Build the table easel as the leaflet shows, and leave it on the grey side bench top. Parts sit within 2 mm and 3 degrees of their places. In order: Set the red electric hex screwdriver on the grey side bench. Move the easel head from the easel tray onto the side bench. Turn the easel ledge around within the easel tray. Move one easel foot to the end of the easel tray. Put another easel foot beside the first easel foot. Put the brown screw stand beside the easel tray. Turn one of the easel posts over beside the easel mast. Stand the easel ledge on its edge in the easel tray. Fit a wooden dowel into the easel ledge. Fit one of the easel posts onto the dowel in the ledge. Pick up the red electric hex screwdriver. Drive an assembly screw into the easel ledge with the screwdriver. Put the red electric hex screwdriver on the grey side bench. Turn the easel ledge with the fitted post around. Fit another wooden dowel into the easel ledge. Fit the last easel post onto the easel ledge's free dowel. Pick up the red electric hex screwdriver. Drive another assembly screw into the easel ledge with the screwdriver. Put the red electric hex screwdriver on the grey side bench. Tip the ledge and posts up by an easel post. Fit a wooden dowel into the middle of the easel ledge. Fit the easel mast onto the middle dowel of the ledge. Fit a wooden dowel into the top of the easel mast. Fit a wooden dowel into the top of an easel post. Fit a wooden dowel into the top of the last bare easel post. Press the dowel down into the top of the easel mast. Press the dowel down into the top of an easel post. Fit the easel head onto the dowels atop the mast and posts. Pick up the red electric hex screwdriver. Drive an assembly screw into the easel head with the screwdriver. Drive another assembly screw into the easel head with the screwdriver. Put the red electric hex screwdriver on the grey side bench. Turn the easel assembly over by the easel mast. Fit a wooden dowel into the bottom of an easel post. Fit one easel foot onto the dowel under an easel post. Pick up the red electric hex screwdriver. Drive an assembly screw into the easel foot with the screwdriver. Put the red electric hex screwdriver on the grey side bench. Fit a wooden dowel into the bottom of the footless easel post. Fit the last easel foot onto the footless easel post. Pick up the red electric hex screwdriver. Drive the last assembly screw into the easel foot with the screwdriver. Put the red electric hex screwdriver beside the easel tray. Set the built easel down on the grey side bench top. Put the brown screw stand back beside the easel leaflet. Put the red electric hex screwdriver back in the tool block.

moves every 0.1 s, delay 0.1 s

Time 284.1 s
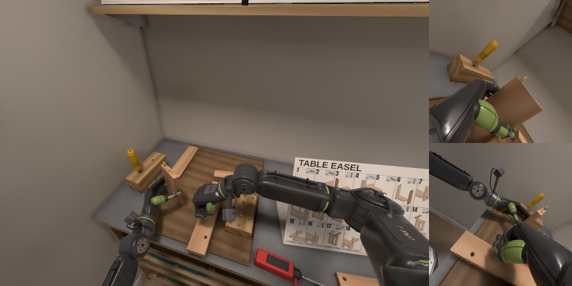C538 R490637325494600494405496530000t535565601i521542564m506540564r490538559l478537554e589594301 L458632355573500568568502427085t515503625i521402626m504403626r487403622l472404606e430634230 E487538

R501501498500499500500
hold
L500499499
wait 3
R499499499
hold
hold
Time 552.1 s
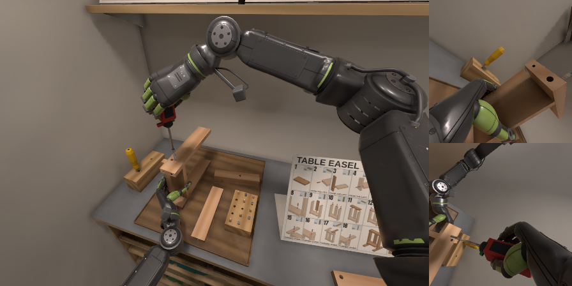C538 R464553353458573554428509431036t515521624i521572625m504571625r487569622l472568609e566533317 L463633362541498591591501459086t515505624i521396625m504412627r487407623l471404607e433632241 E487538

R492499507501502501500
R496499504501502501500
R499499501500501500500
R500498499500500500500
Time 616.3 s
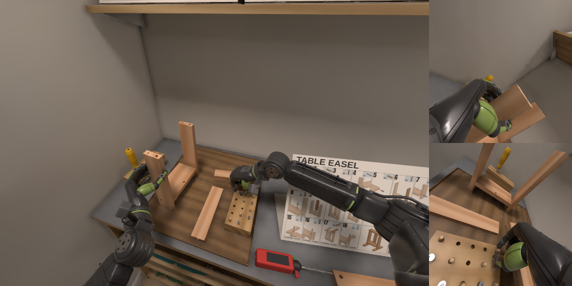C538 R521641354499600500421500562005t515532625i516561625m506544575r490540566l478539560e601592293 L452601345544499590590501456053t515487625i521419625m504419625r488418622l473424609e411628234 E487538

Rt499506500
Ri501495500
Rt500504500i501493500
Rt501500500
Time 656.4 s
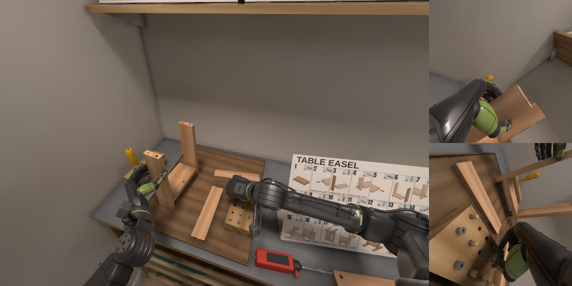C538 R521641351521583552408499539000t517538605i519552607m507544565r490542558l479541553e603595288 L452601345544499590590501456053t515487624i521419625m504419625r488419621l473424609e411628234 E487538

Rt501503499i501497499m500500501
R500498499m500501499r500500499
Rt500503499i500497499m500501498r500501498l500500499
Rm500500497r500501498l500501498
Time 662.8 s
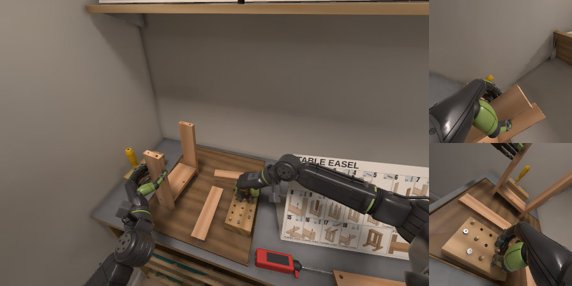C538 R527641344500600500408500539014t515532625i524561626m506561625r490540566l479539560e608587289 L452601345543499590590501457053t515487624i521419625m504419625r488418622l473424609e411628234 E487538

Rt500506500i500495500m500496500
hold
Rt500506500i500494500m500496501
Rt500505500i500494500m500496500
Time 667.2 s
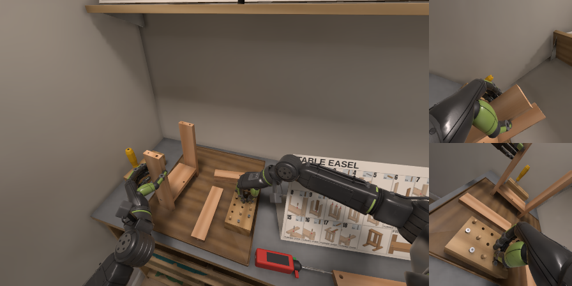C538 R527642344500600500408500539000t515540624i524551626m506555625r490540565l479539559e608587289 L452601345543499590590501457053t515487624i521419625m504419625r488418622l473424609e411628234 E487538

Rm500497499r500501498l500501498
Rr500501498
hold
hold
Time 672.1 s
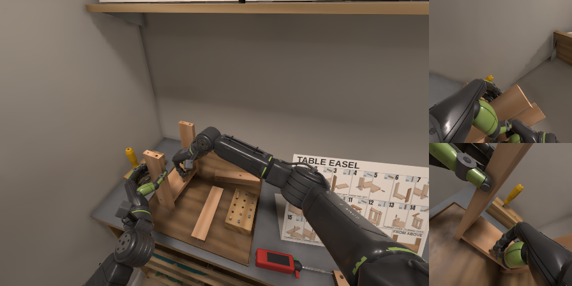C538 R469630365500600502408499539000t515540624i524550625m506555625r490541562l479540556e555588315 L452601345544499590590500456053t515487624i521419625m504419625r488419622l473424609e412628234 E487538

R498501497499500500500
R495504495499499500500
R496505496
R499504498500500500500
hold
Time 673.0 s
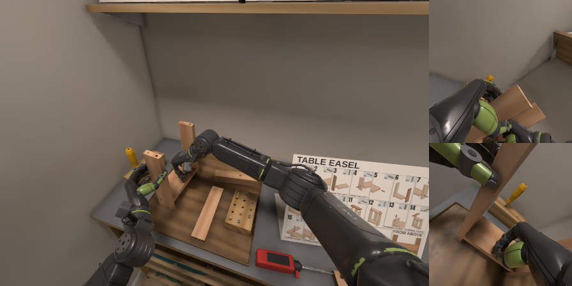C538 R467632364500600500408500539000t515540624i524550625m506555625r490541562l479540556e554589315 L452601345544499590590500456053t515487624i521419625m504419625r488419622l473424609e412628234 E487538

hold
hold
hold
hold
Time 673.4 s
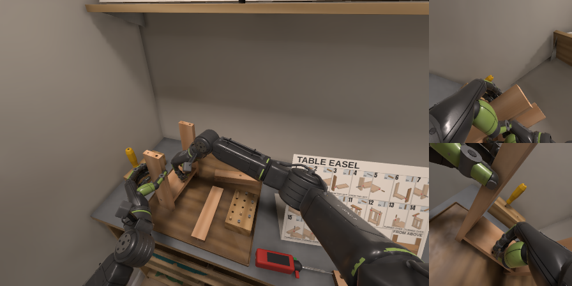C538 R467632364500600500408500539000t515540624i524550625m506555625r490541562l479540556e554589315 L452601345544499590590500456053t515487624i521419625m504419625r488419622l473424609e412628234 E487538

hold
Lr500508498
hold
hold
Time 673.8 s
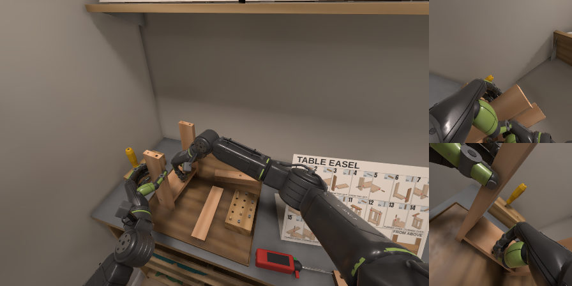C538 R467632364500600500408500539000t515540624i524550625m506555625r490541562l479540556e554589315 L452601345544499590590500456053t515487624i521419625m504419625r488419622l473424609e412628234 E487538

R501500498
hold
R501501498
R501501499
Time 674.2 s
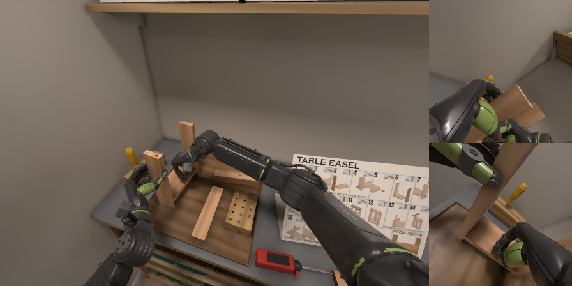C538 R467632364500600501408500539000t515540624i524550625m506555625r490541562l479540556e554590315 L452601345544499590590500456053t515487624i521419625m504419625r488419621l473424609e412628234 E487538

R501502499
hold
R500501499
R500502499
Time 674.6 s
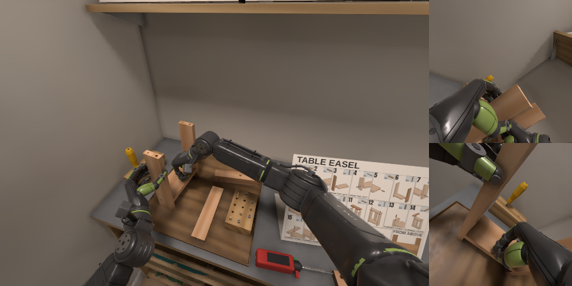C538 R468634364500600500408500539000t515540624i524550625m506555625r490541562l479540556e554590314 L452601345544499590590500456053t515487624i521419625m504419625r488419621l473424609e412628234 E487538

hold
hold
hold
hold
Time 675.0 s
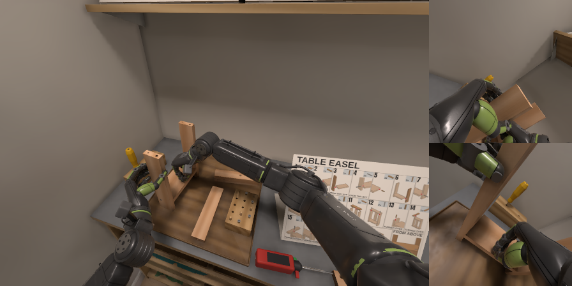C538 R467634364500600501408500539000t515541624i523549625m506555625r490541562l479540556e554590314 L452601345544499590590500456053t515487624i521420625m504419625r488419621l473424609e412628234 E487538

hold
hold
hold
hold
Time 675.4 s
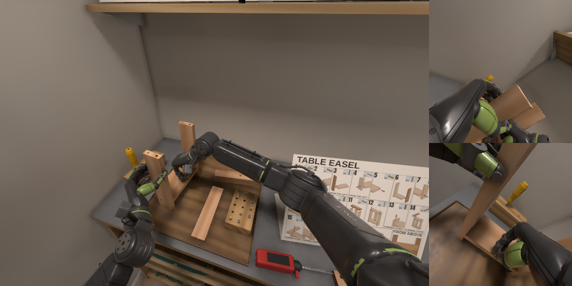C538 R467634364500600501408500539000t515541624i523549625m506555625r490541562l479540556e554590314 L452601344544499590590500456053t515487624i521420625m504419625r488419621l473424609e412628234 E487538

hold
hold
hold
hold
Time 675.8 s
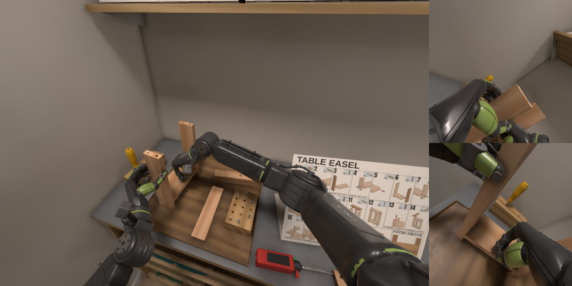C538 R467634364500600501408500539000t515541624i523549625m506555625r490541562l479540556e554590314 L452601344544499590590500456053t515487624i521420625m504419625r488419621l473424609e412628234 E487538

hold
hold
Rt501508498i499497499m500495498
Rt503526488i496488494m499486493
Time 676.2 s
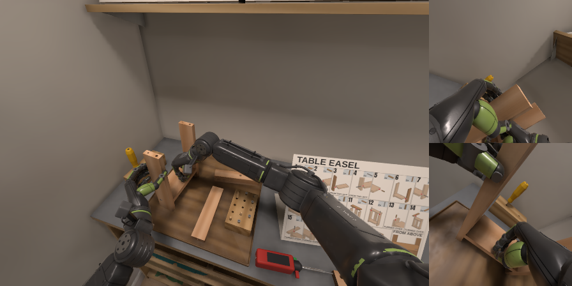C538 R467634364500600501408500539000t515541624i523549625m506555625r490541562l479540556e554590314 L452601344544499590590500456053t515487624i521420625m504419625r488419621l473424609e412628234 E487538

Rt507543472i493478488m498477486r500500498l500500498
Rt510546464i494476485m498476483
R499499499t508534477i497485490m499488490r500500499l501500500
Rt503508495i501506500m500503499r500500502l500500502
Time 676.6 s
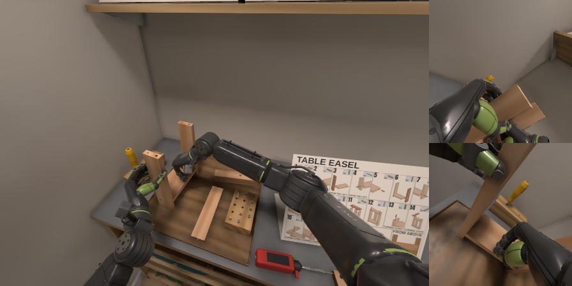C538 R468635364500600500408500539000t514546622i522543623m506548622r490541560l478540554e554591314 L452601345543499590590501457053t515487624i521419625m504419625r488418621l473424609e412628234 E487538

Rt501486502i502518503m501514503r500500504
Rt501483503i502517502m501514504
Ri501513502l500500502
R499498499500500500500i500507501m500507502r500500502
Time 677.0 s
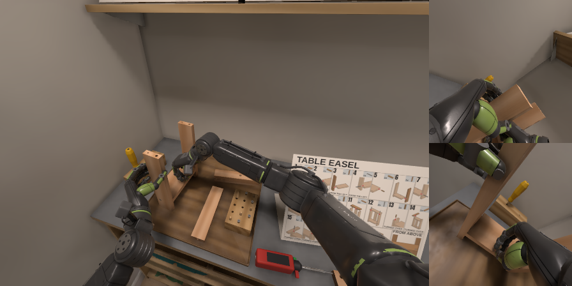C538 R468635364500600500408500539011t515535624i524560625m506560624r490541564l478540557e554591314 L452601345543499590590501457053t515487624i521420625m504419625r488418621l473424609e412628234 E487538

R500498499i499502501m500503501
Rm500501500l500500501
R501494499i500499500m500499500r500499501
R501489499l501499501
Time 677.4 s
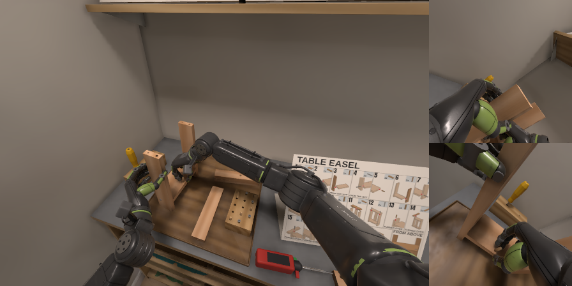C538 R467634364501600500408500539019t515530624i523564626m506564625r490541565l478540558e554590315 L452601345543499590590501457053t515487624i521420625m504419625r488418621l473424609e412628234 E487538

R500484500l501499501
R500482500
R500488499
R501495499
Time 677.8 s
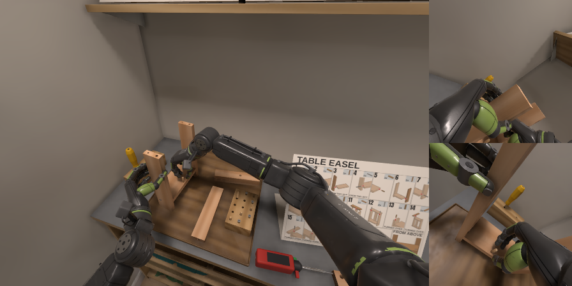C538 R467628364500600500408500539018t515530624i524563626m506563625r490540566l479539559e554588316 L452601345543499590590501457053t515487624i521420625m504419625r488418621l473424609e412628234 E487538

hold
hold
Ri500501500
Rt514505500i501513501m500505502r500500501
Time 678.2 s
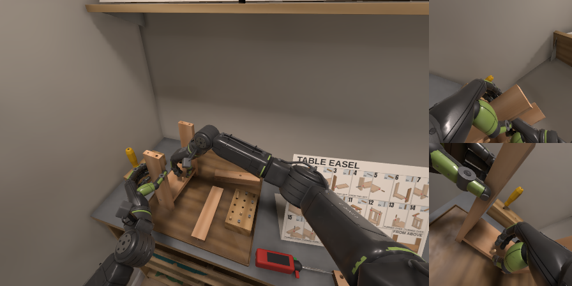C538 R467628364500600500408500539018t515530624i524563626m506563625r490540566l479539560e554588316 L452601345543499590590501457053t515487624i521420625m504419625r488418621l473424609e412628234 E487538

Rt538522492i503541497m501528505r500498514l500499506
Rt548540477i503560486m500558498r496524546l496507529
Rt534552462i501560472m498569484r493575547l487541543
Rt502553457i499533479m497555474r493603510l478575522
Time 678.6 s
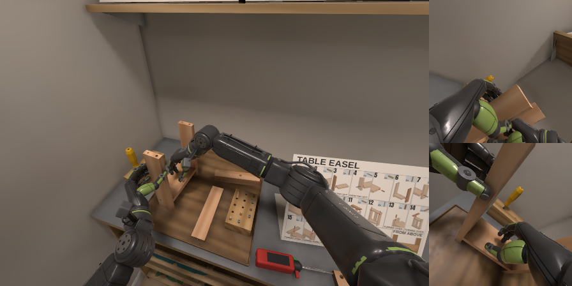C538 R468628364500600500408500539038t562560610i527617618m507609629r488550604l480542582e554588316 L452601345543499590590501457053t515487624i521420625m504419625r488418621l473424609e412628234 E487538

Rt490534473i499514488m498529480l485568498
Rt493514488i500505495m499507494r500523488l495533488
Rt499500501i500483512m500490508r500501499l499510492
Rt500489511i497436517m500449521r501476515l501496503
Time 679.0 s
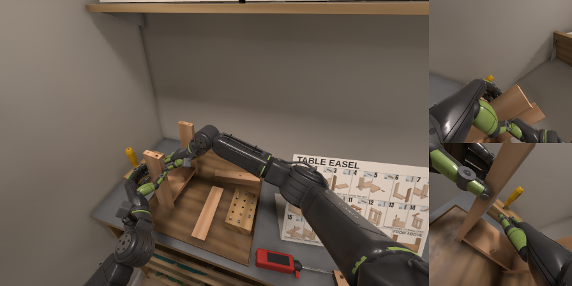C538 R467628364500600500408500539027t560601575i526640601m504648608r483638604l458614593e554588316 L452601345543499590590501457053t515487624i521420625m504419625r488418621l473424609e412628234 E487538

Rt492478520i495408485m501406498r505424509l508458513
Rt480470521i495428452m501410450r507404469l517425491
Rt477478515i498470453m500449442r505434443l517435459
Rt484486506r502479452l515472452
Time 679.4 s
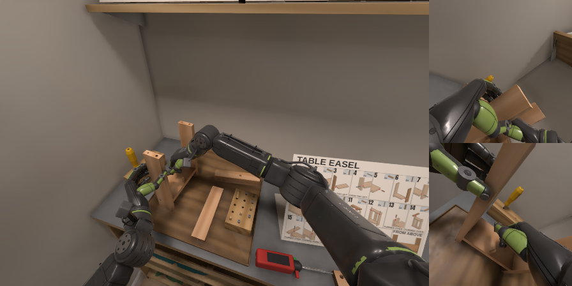C538 R468628364501600500408500539000t546575598i521542579m505542587r489543594l469549594e554588316 L452601345543499590590501457053t515487624i521420625m504419625r488418621l473424609e412628234 E487538

Rt493496500i500499494l504497473
Rt498497500i500501495m500501494r500500495
Rr500500498l500500498
Ri500500498r500500498l500500499
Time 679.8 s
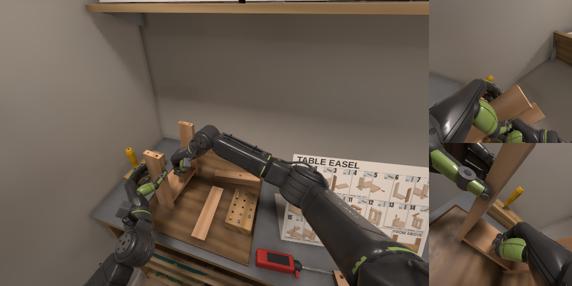C538 R468628364500600500408500539000t535567601i521541565m505539566r490537562l479537555e554588316 L452601345543499590590501457053t515487624i521420625m504419625r488418621l473424609e412628234 E487538

Rt500499500i500500499r500500498
hold
R501500498499499501500t499500500r500501499
R501506496496495502500r500501499
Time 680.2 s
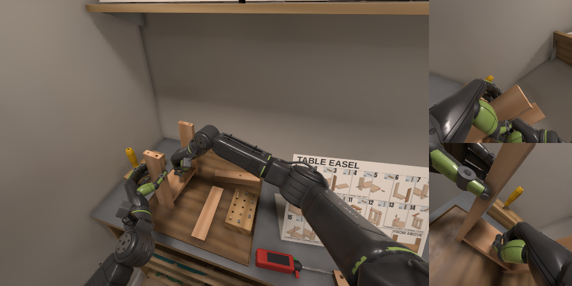C538 R467628364500600500408500539000t535565602i521542564m505540564r490537560l478537555e554588316 L452601345543499590590501457053t515487624i521420625m504419625r488418621l473424609e412628234 E487538

R503512495494491502500
R503515494492488502500
R502515494492488502500
R502515495495492502500
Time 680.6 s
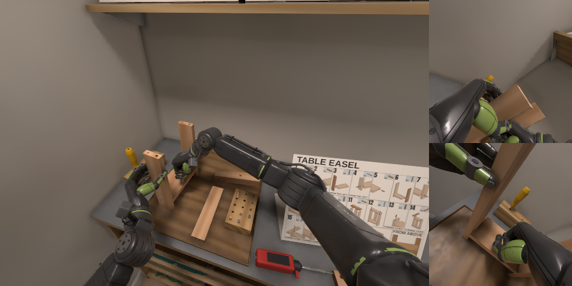C538 R468634362498599490403501525000t535565602i521542564m505540564r490538559l478537555e551590315 L452601345543499590590501457053t515487624i521420625m504419625r488418621l473424609e412628234 E487538

R501512497497496501500
R501508498499498501500
R501504499
R501501499
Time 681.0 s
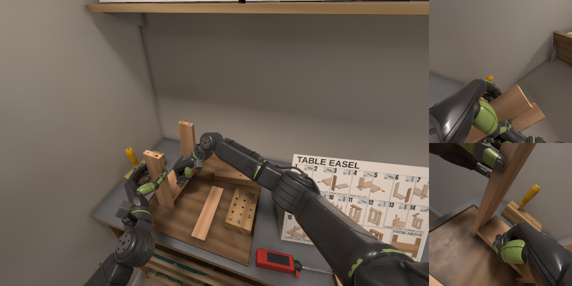C538 R468639361497599486402499519000t535565602i521542564m505540564r490538559l478537555e549592314 L452601345543499590590501457053t515487624i521420625m504419625r488418621l473424609e412628234 E487538

hold
hold
hold
hold
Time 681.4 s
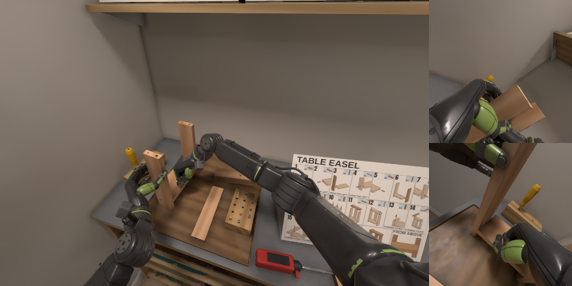C538 R468639361497599486402499519000t535565602i521542564m505540564r490538559l478537555e549592314 L452601345543499590590501457053t515487624i521420625m504419625r488418621l473424609e412628234 E487538

R501501499
R501503499
R501504499
R502504499
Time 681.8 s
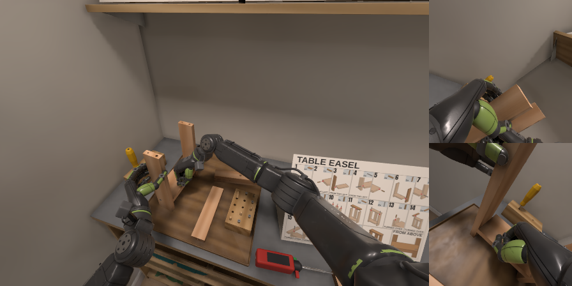C538 R468640361497599486402499519000t535565602i521542564m505540564r490538559l478537555e549592314 L452601345543499590590501457053t515488624i521420625m504419625r488418621l473424609e412628234 E487538

R502505498500500499500
R502507498m501501501
R503508499
R503509499
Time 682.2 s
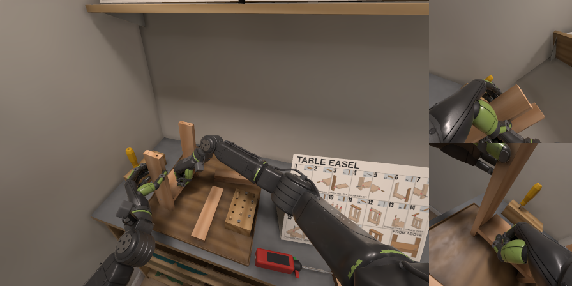C538 R468641361496599487402499519000t535565602i521542564m506540563r490538559l478537555e549593314 L452601345543499590590501457053t515488624i521420625m504419625r488418621l473424609e412628234 E487538

R503510498
R504511498
R504513499
R505514498
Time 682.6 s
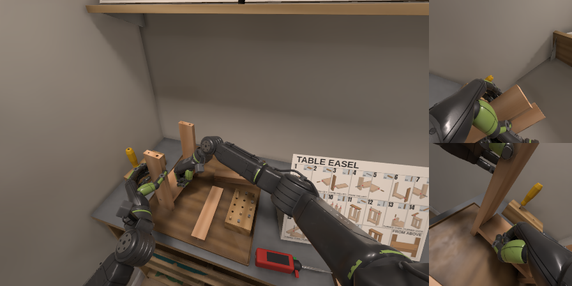C538 R468641361496599488402498519000t535565602i521542564m506541563r490538559l478537555e548593314 L452601345543499590590501457053t515488624i521420625m504419625r488418621l473424609e412628235 E487538

R505515498m499500503
R506516498
R506517498
R506519498
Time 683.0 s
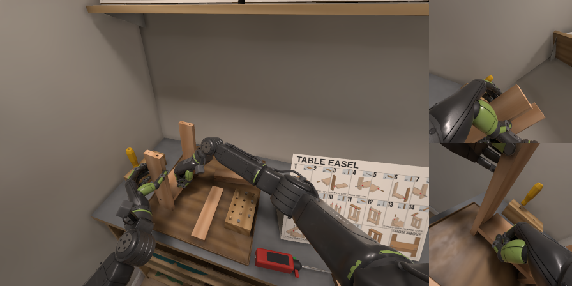C538 R468642362495599488402497519000t535565602i521542564m505540562r490538559l478537555e548594314 L452601345543499590590501457053t515488624i521420625m504419625r488418621l473424609e412628235 E487538

R507520497m500500504
R507522497
R508524497m501500505
R500500501500500500500 L500500501500500500500
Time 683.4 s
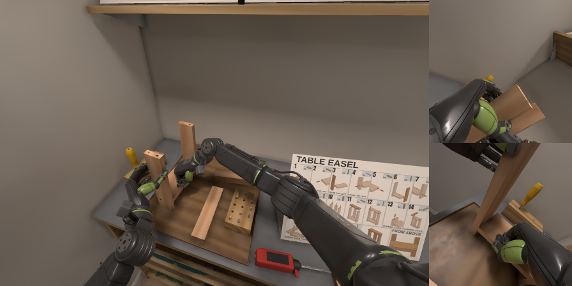C538 R467642362494599489402496519000t535565602i521542564m505540562r490538559l478537555e548594314 L452601346543499590590501457053t514488624i521420625m504419625r488418621l473424609e412628235 E487538

Rm501500506
hold
R501500498m500500499
hold
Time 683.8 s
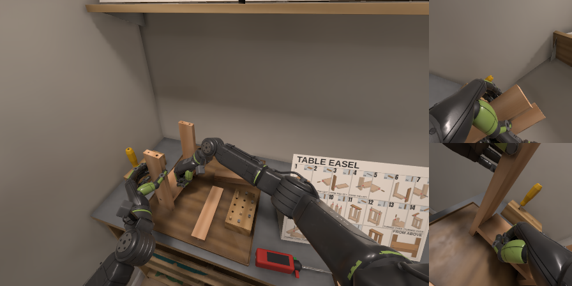C538 R468642362494599490402496519000t535565602i521542564m506540566r490538559l478537555e549594313 L452601345543499590590501457053t515488624i521420625m504419625r488419621l473424609e412628234 E487538

Rm499500498
hold
hold
R501493499m500500499
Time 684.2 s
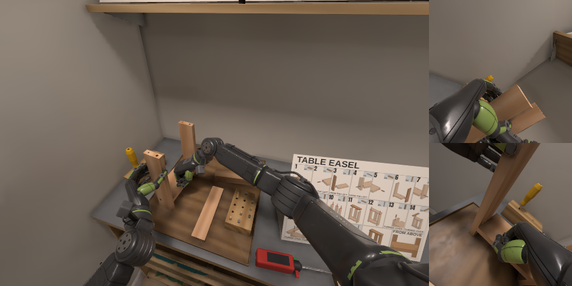C538 R468642362494599489402496519000t535565602i521542564m505540564r490538559l478537555e549594313 L452601345543499590590501457053t515488624i521420625m504419625r488419621l473424609e412628234 E487538

R501483499
R501478499
R501479499
R501484500
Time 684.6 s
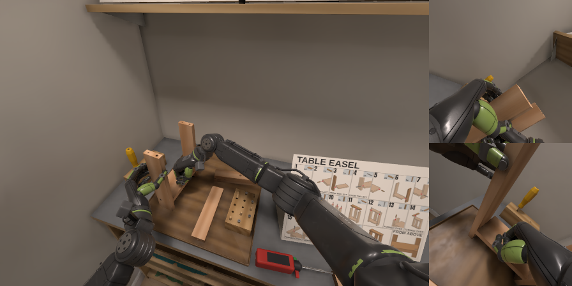C538 R468636361494599489402496519000t535565602i521542564m505540564r490538559l478537555e550592314 L452601345543499590590501457053t515488624i521420625m504419625r488419621l473424609e412628234 E487538

R500490500
R500495499
hold
hold
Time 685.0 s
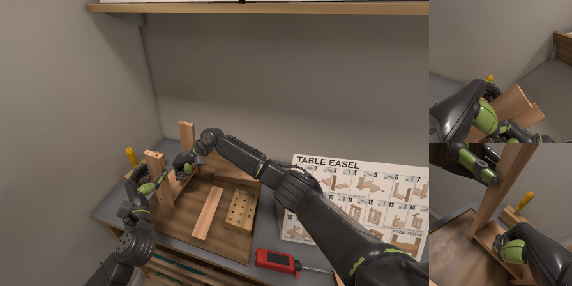C538 R468632362494599489402496519000t535565602i521542564m505540564r490538559l478537555e551591315 L452601345543499590590501457053t515488624i521420625m504419625r488419621l473424609e412628234 E487538

hold
hold
Lr500507500
hold
